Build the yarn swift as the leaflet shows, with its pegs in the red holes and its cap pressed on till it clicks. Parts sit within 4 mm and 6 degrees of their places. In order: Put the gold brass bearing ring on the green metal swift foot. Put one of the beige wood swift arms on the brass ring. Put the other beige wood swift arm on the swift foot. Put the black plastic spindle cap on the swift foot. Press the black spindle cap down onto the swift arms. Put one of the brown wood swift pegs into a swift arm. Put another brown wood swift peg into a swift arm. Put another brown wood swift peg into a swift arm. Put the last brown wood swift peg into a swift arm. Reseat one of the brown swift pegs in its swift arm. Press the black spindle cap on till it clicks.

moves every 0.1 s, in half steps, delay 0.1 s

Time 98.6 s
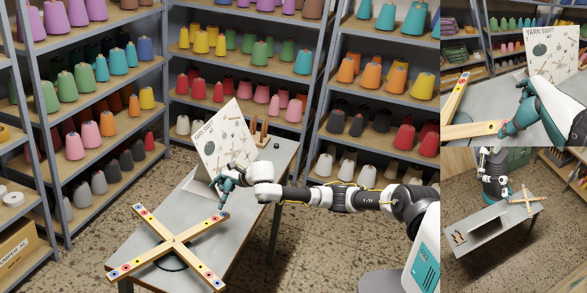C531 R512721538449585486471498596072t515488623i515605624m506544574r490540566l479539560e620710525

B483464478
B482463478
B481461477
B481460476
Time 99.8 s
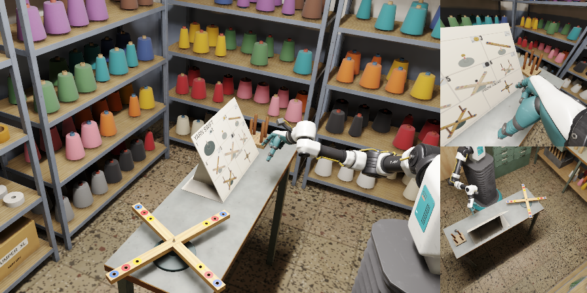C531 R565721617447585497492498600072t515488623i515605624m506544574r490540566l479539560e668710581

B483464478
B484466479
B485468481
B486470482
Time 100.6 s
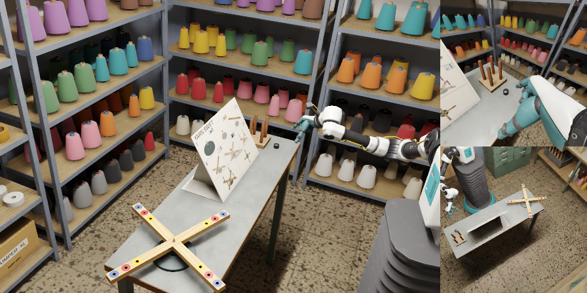C531 R601721654447585503504498600072t515488623i515605624m506544574r490540566l479539560e699710607

B493484490
B494487492
B496491495
B497494497
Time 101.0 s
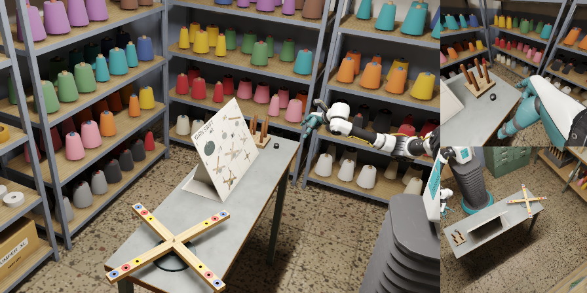C531 R611721663447585505507498600072t515488623i515605624m506544574r490540566l479539560e708710613

hold
hold
hold
R489512504500506504500t500513501i500491501
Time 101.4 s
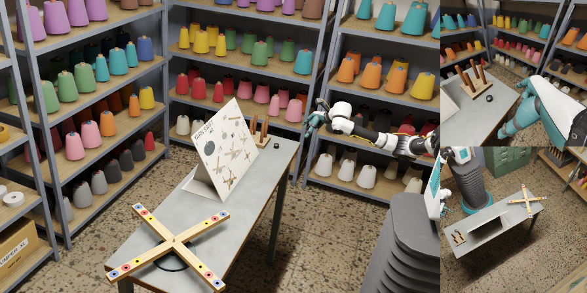C531 R614721665447585506508498600072t515488623i515605624m506544574r490540566l479539560e710710614

R480528514502514508500t500516501i500488501
R465550520504522514500t500514501i500486501
R452564526504528519500t500512500i500487500
R446572527505532520500t500513500i500487500
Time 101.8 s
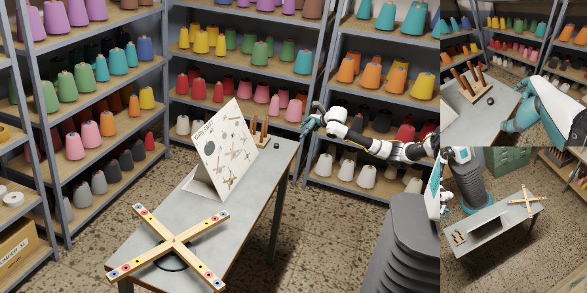C531 R609727668443582511517498599050t515503624i515593625m506544574r490540566l479539560e702718607

R448570526505532520500t500512500i500488500
R457560521503526517500t500504500i500495500
R470542515503520512500t501516498i501483498m500500497r500500498l500500498
R485520506t500502500i500497500m500499500r500500501l501500500
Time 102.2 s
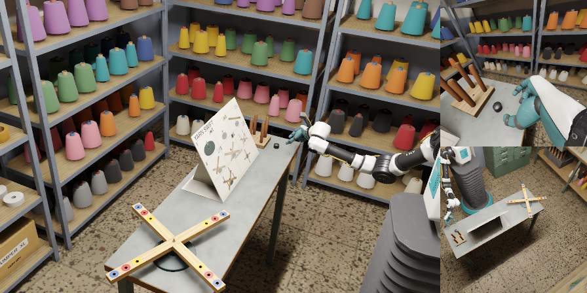C531 R598742674437573526537500593030t515516625i515578625m506544574r490540566l479539560e685725595

R497504499502504503500t500502500i500497500m500500501r500500501
Rt500495501i499506501l500500501
hold
Rt500498500
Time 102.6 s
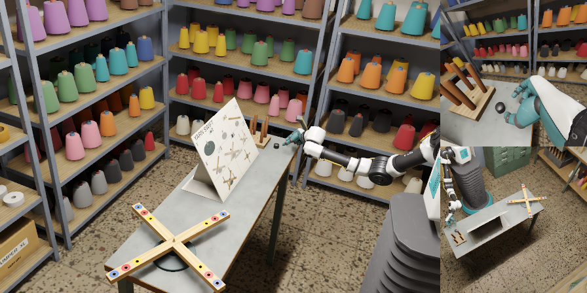C531 R596745676436571530542500591023t515520625i516573625m506544574r490540566l479539560e681726593

hold
hold
hold
R492502502
R482512506t500502500i500498500
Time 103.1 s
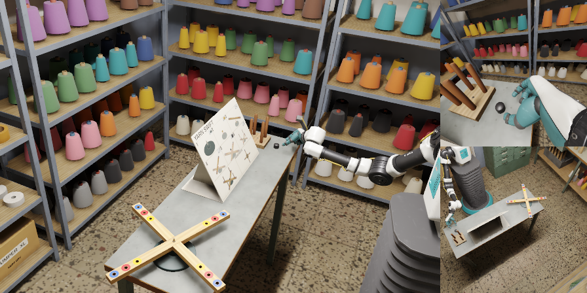C531 R596745676436571530542500591027t515518625i515576626m506544575r490540566l479539560e681726593

R473520509
R471522510
R475518508
R484514505
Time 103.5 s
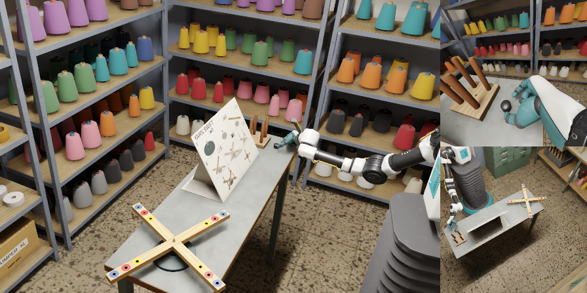C531 R590750678436571529542500591024t515520625i515574626m506544575r490540566l479539560e674723591

R489510504
R492508502
R495502499
hold
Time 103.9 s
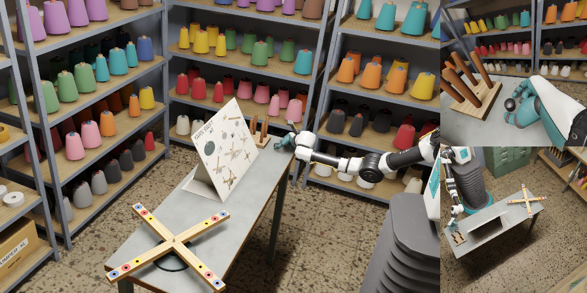C531 R587753679436571530542500591024t515520625i515574626m506544575r490540566l479539560e670721591

R501496497
Rt500505500i500494500
hold
Rt500505500i500494500
Rt500505500i500494500
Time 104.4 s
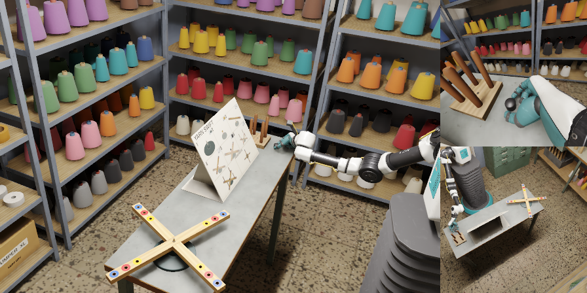C531 R587753679436571530542500591018t515523625i515570626m506544575r490540566l479539560e669721591

Rt500505500i500494500
Rt500502500i500496500
Rt500505498i501494498m500500499r500500499
Rt500511497i501489497m500500497r500500497l500500497
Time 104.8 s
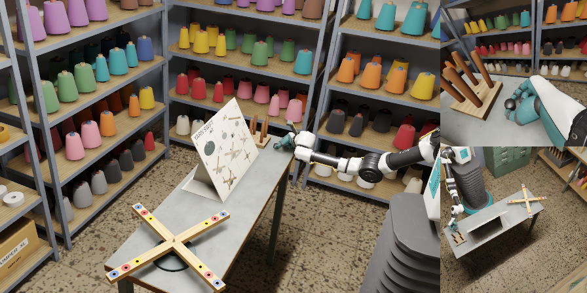C531 R587753679436571530542500591014t515526625i515566626m506544575r490540566l479539560e669721591

Rt501516495i502486495l501500497
Rt501515496m500500497r500500497
Rt501516496i502486496m500500497r500500497l501501498
Rm500500497l501500498
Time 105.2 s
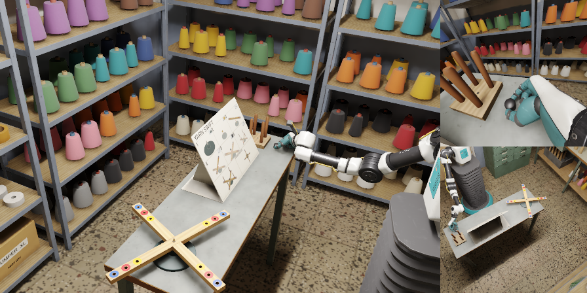C531 R587753679436571530542500591012t515527624i515564625m507544572r491540563l479539557e669721591

Rm500500497r500500497l500500498
Rm500500497l500500498
Rm500500497r499500497l500500498
R502496499
R503496501m500500497r500501498l500501498
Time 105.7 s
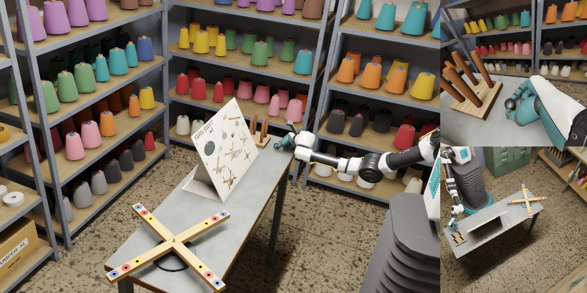C531 R587753679436571530542500591012t515528624i515564625m507544567r490540559l479540554e669721591

hold
hold
Rm500501498r499501499l500501499
hold
R502490496t503522493i504479492m500501500r499502499
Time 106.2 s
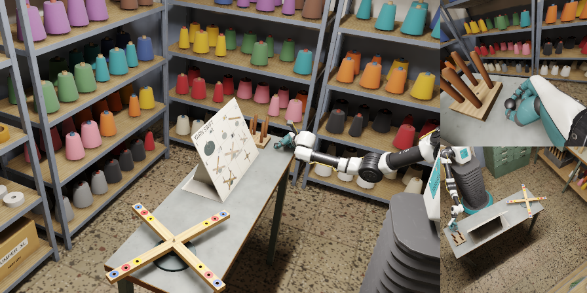C531 R587753680436571530542500591012t515528624i515564625m507544563r490541557l479541552e669721591

R502478496t503528490i505473489
R502462496
R501446497t503529489
R510436485
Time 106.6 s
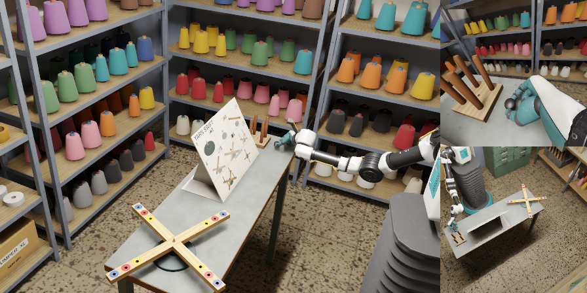C531 R587749679436571530542500591011t515528624i515563625m507545563r490543556l478542551e670721591

R523432464
R535434445
R542436436
R544438433
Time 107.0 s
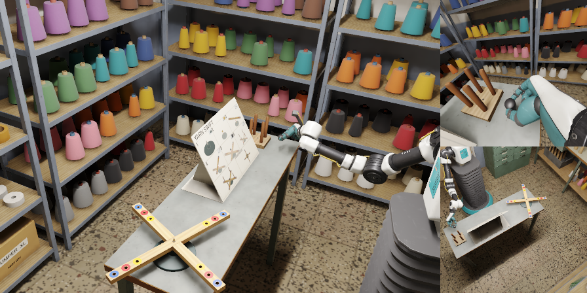C531 R591736673436571530542500591011t515528624i515564625m507545563r490543556l478542551e676724592

R545440430
R543440431502500499500
R541444435
R534452443
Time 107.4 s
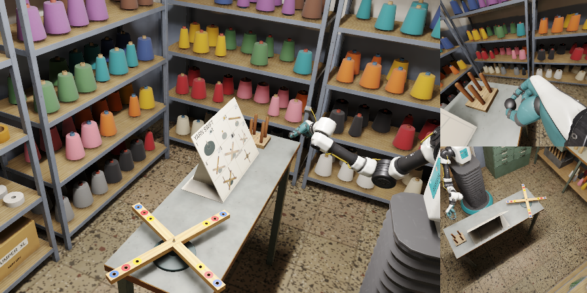C531 R600724659436571530542500591011t514528624i515564625m507545563r490543556l478542551e685728591

R526462457
R517476474t505528489m500500499
hold
hold
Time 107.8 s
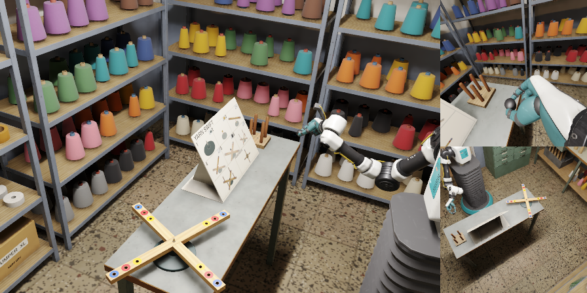C531 R606716650436571530542499591011t515528624i515564625m507545563r490543556l478542551e687730589

hold
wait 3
R500496496
hold
R500496496
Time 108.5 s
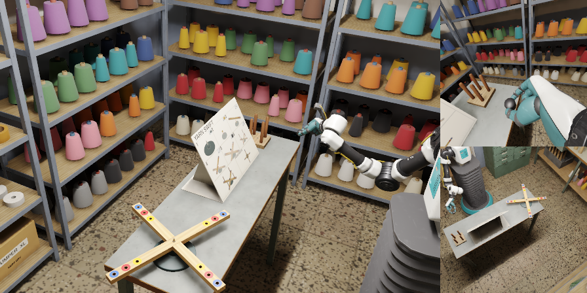C531 R606716650436571530542499591011t516529624i515564625m507545562r490543556l478542551e687730589

hold
hold
hold
B502501506
B505505516
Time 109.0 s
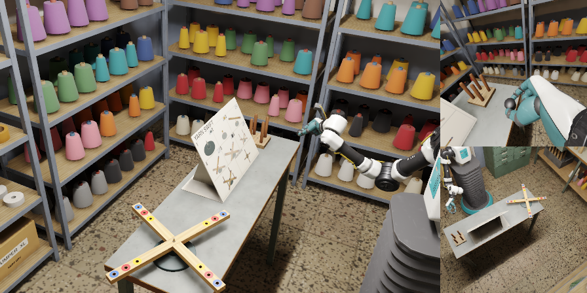C531 R606716650436571530542499591011t516529624i515564625m507545562r490543556l478542551e687730589

B508509527
B512512538
B515515548
B518519557
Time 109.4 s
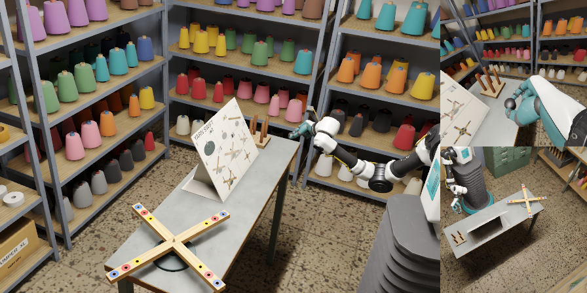C531 R591716640434571525535499594011t516529624i515564625m507545562r490543556l478542551e676730585

B520521564
B521523570
B521524574
B522525576
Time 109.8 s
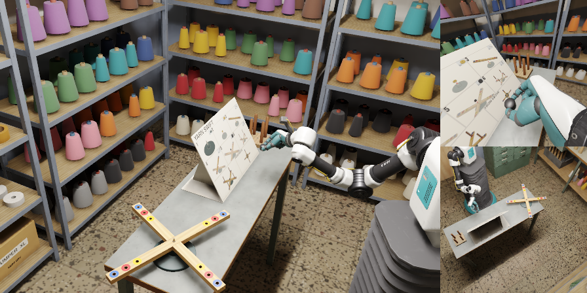C531 R556716610430571512516499599011t516529624i515564625m507545562r490543556l478542551e650730572

B523525578
B523525576
B522524574
B521523570
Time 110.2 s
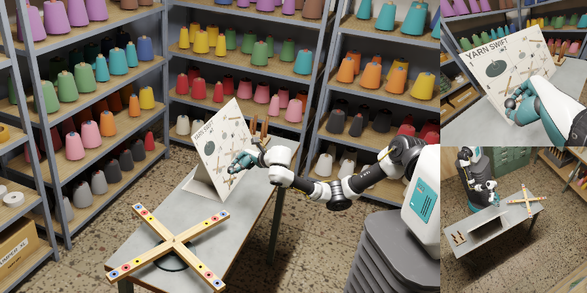C531 R522716565430571496493499600011t516529624i515564625m507545562r490543556l478542551e623730551

B519521564
B517518556
B514515547
B511512537
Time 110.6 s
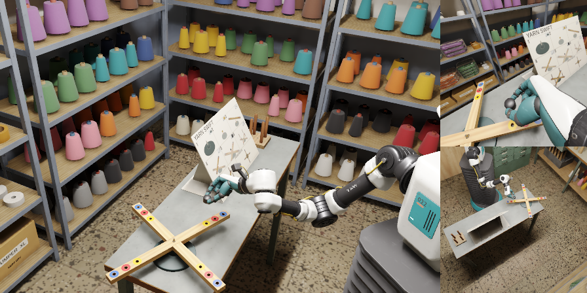C531 R503716521432571482473499596011t516529624i515564625m507545562r490543556l478542551e604730528

B508508527
B505505516
hold
hold
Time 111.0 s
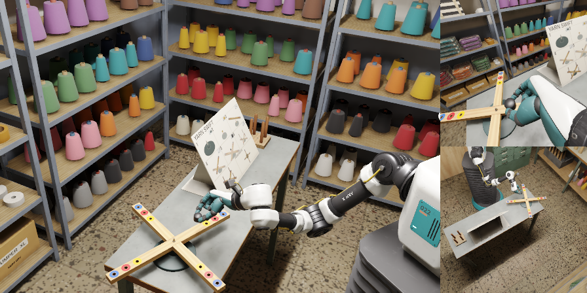C531 R497716501434571476465499594011t516529624i515564625m507545562r490543556l478542551e598730517

hold
hold
hold
R491504495500496500500
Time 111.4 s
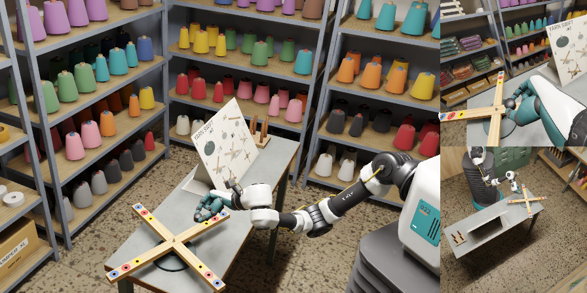C531 R497716502434571476465499594011t516529624i515564625m507545562r490543556l478542551e598730517

R479514494500490500500
R462528494500484500500
R448536492500480500500
R441542490500478500500
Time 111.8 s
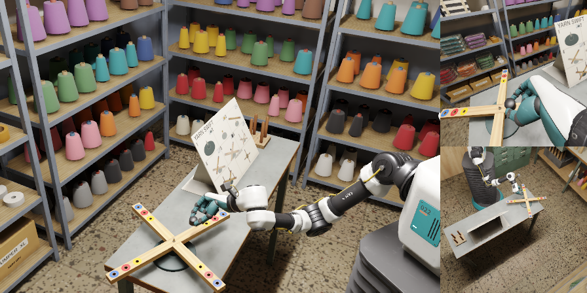C531 R493720501436571471459499591011t516529624i515564625m507545562r490543556l478542551e597729518

R441542488499476502500
R453534491499480502500
R468522495499486502500
R485508496
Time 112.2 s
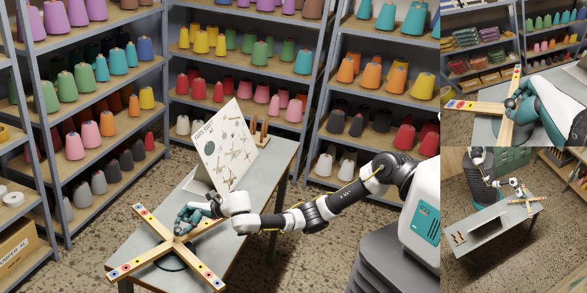C531 R480730498441571461445500583011t516529624i515564625m507545562r490543556l478542551e594727518

hold
R502496499500500500500
hold
hold
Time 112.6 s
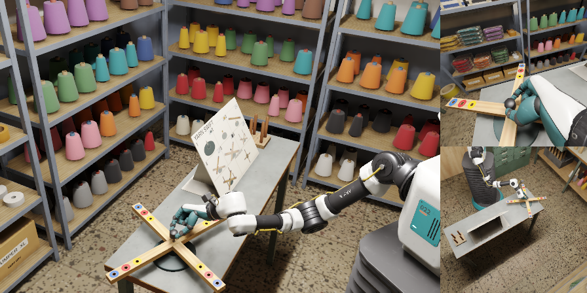C531 R478731498442571459442500582011t516529624i515564625m507545562r490543556l478542551e593727518

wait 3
R504498499
R504502501
R504506501
R504506501
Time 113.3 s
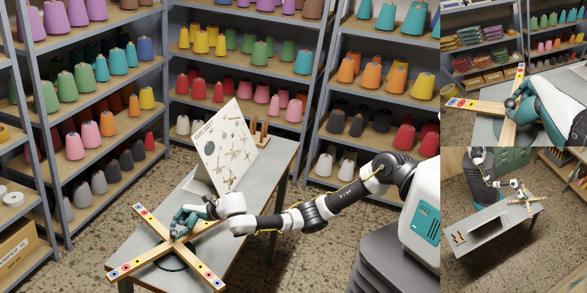C531 R478732498442571459442500582011t516529624i515564625m507545562r490543556l478542551e594727518

R504506501
R502506501
R502506499
R502506499
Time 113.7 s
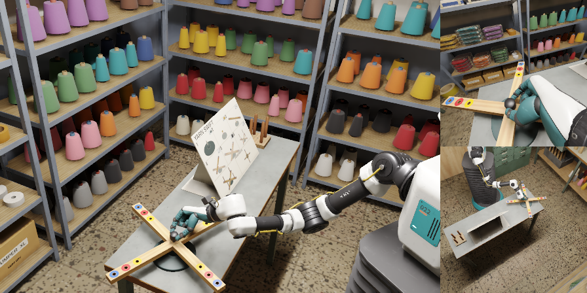C531 R478734498442571459442500582011t516529624i515564625m507545562r490543556l478542551e594727519

R502508499
R502510501
R502508501
R502506501
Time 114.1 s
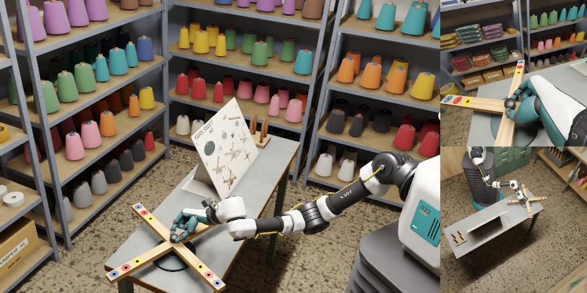C531 R478737498442571459442500582011t516528624i515563625m507545562r490543556l478542551e595728518

R502504499
R502496499t501528490i505473489
hold
hold
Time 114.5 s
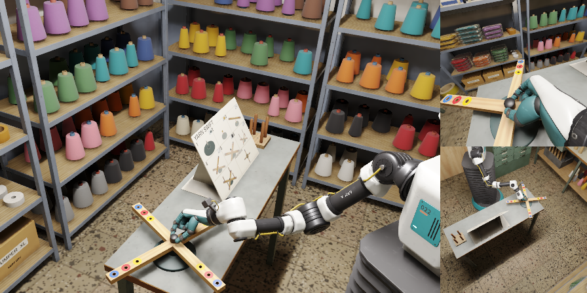C531 R478737498442571459442500582011t518528624i515563625m507545562r490543556l478542551e595728518

hold
hold
Rt500528489
Rt500526491i505475491
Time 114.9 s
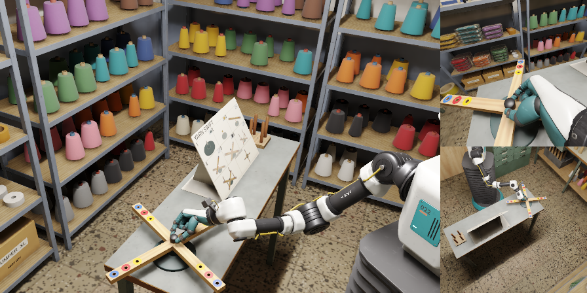C531 R478737498442571459442500582011t517528624i515563625m507545562r490543556l478542551e595728518

Rt500512497i502489497
Rt501500500i499500500
Rt501497500i494502499
Rt501496500i498504500
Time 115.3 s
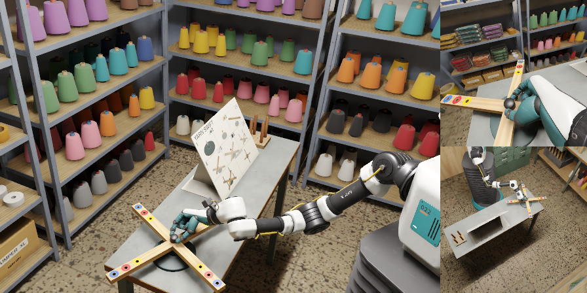C531 R478737498442571459442500582014t517527624i517565626m507545562r490543556l478542551e595728518

R502496499t499493500i499507500m500499504r500498502l500499502
Rt498495500m500499506r500499504l501497503
Rt498498500m500500506r500499503l501498505
Rm499500506r500499506
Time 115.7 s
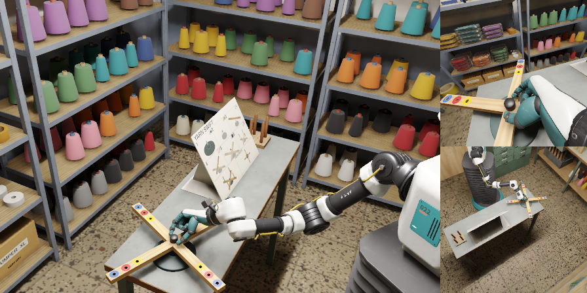C531 R478737498442571459442500582023t516521624i515572626m507544567r490541559l478539554e595728518

R502484499m499499505
R502468499m500500502r500499505l500500502
R511464484508506500500m500500502r500500502l500500502
R522476465516516500500m500500502r500500502
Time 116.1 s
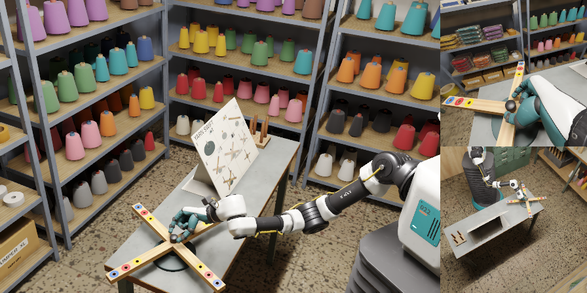C531 R478733498442571460443499582022t515521624i515573626m506544572r490540565l478539557e594727518

R524492459516516502500l501500502
R516502471512510503500
R507510489m500500501
R502516499
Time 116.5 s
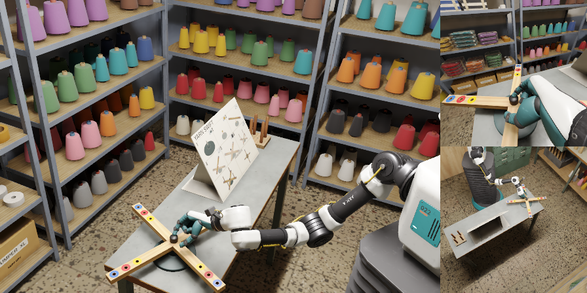C531 R482732492438574473451490586022t515521624i515573626m506544574r490540566l479539559e595730506

R504524501i500499500
R502530501i499499500
R501538498
R501544498
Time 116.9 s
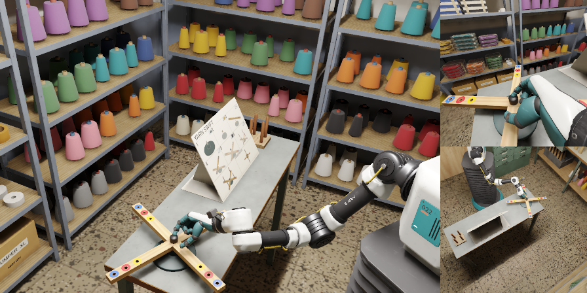C531 R482733492436572474451488586022t515521624i517573626m506544574r490540566l479539559e596731506

R501544498498500491500
hold
hold
R496528499i496498500
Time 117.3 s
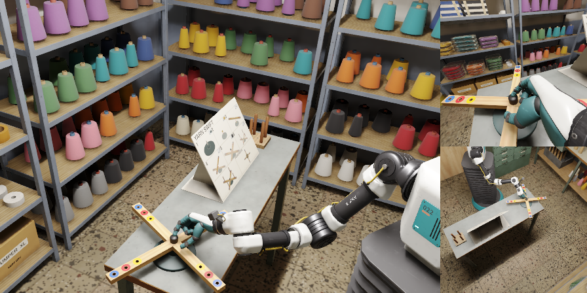C531 R482734492435571475451486586022t515521624i518573626m506544574r490540566l479539559e597731506

R498512499
R502490501i495498500
R511468505496502493500i497499500
R531446517497506495500t500501500i499499500
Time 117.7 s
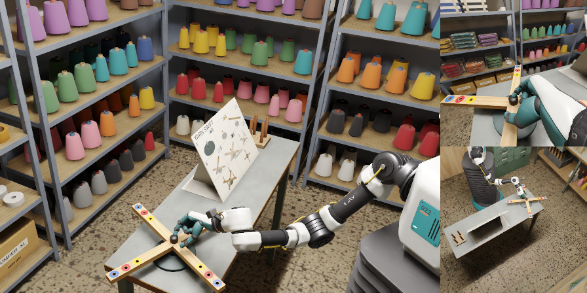C531 R482732493438574474451489586022t515521624i514572626m506544574r490540566l479539559e596731506

R551432526497510495500
R567442537498516493500
R573456543496522491500
R575466543497524489500
